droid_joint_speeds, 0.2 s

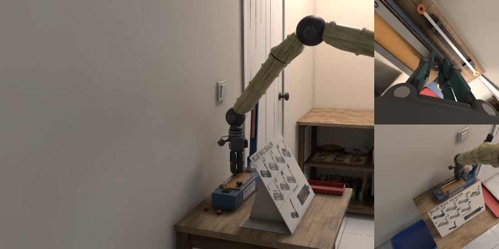R joints 114 33 -23 73 14 -39 143, 689 -761 101, -1 1 -100, -22 -98 0, 21. Torso joints 757. Base. Camera 1432 1054 691, -27 -94 -19, -96 28 -3

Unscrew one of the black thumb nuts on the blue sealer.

[0.01, 0.03, 0.04, 0.00, -0.09, 0.03, -0.10, 0.88, -0.003, 0.000, 0.000, 0.00]
